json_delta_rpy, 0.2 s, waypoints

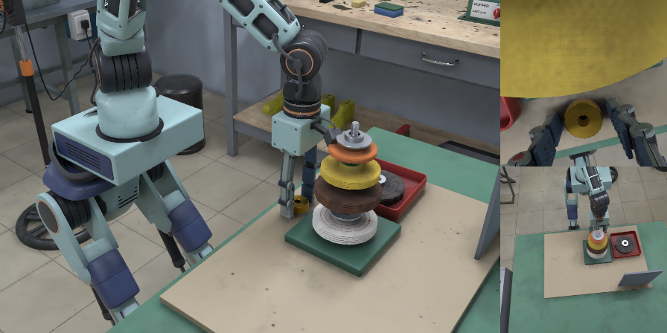R 467 24 38, 0 0 -100, 0 -100 0, 56. Base. Camera 922 -691 630, -53 67 -53, 78 62 0

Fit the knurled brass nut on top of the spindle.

{"arm": {"position": {"x": 0.0, "y": 0.0, "z": 0.8}, "grip": 0.12}, "base": {"forward": 0.0, "left": -0.1, "turn_left": 0.0}}
